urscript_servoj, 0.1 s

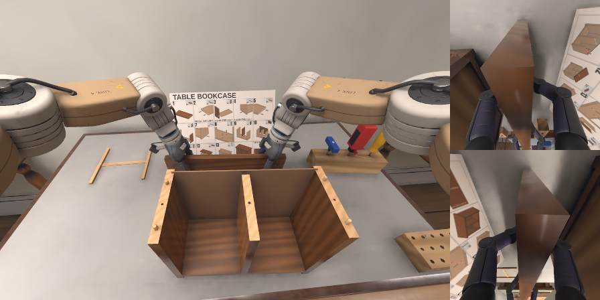R joints 98 7 -116 56 -59 28 -36, 506 -119 106, 0 26 -97, -100 -2 0, 10, tips 0 -11 145, 0 16 146. L joints 97 8 -112 58 -61 25 -34, 502 114 106, 0 -26 -96, 100 2 0, 10, tips 0 11 145, 0 -16 146. Torso joints 495. Base. Head 0 44. Camera 106 0 588, 72 0 -70, 0 -100 0
servoj([1.7057, 0.1276, -2.0217, 0.9719, -1.0373, 0.4936, -0.6246]) # right
rq_move(234) # right
set_thumb([0.000, -0.011, 0.145]) # right
set_index([0.000, 0.016, 0.146]) # right
servoj([1.6880, 0.1476, -1.9549, 1.0066, -1.0706, 0.4308, -0.5945]) # left
rq_move(234) # left
set_thumb([0.000, 0.011, 0.145]) # left
set_index([0.000, -0.016, 0.146]) # left
set_torso([0.495])
set_base([0.000, 0.000, 0.0000])
set_head([-0.0021, 0.7674])

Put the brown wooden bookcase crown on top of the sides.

servoj([1.7090, 0.1321, -2.0188, 0.9787, -1.0388, 0.4903, -0.6229]) # right
rq_move(255) # right
set_thumb([0.000, 0.024, 0.119]) # right
set_index([0.000, -0.036, 0.103]) # right
servoj([1.6909, 0.1485, -1.9530, 1.0096, -1.0724, 0.4300, -0.5927]) # left
rq_move(255) # left
set_thumb([0.000, -0.025, 0.119]) # left
set_index([0.000, 0.035, 0.104]) # left
